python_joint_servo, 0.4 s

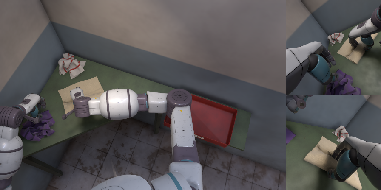R joints 89 28 -81 104 26 -80 75, 753 30 28, 8 0 -100, 100 1 8, 43, tips 21 28 153, 29 91 154, 5 93 155. L joints 60 37 -23 111 46 -87 10, 733 218 135, 0 0 -100, -91 41 0, 29, tips 21 -33 153, 30 -83 154, 6 -83 154. Torso joints 453. Base. Camera 111 -87 1286, 40 -16 -90, -38 -92 0
right.servo_j([1.549, 0.493, -1.405, 1.809, 0.459, -1.391, 1.316])
right.gripper.move(0.043)
right.move_thumb(0.021, 0.028, 0.153)
right.move_index(0.029, 0.091, 0.154)
right.move_middle(0.005, 0.093, 0.155)
left.servo_j([1.050, 0.653, -0.393, 1.945, 0.810, -1.515, 0.182])
left.gripper.move(0.029)
left.move_thumb(0.021, -0.033, 0.153)
left.move_index(0.030, -0.083, 0.154)
left.move_middle(0.006, -0.083, 0.154)
torso.move(0.453)
base.move(0.000, 0.000, 0.000)

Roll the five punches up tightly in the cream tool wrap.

right.servo_j([1.551, 0.492, -1.400, 1.806, 0.471, -1.396, 1.309])
right.gripper.move(0.050)
right.move_thumb(0.021, 0.023, 0.153)
right.move_index(0.029, 0.093, 0.154)
right.move_middle(0.005, 0.093, 0.154)
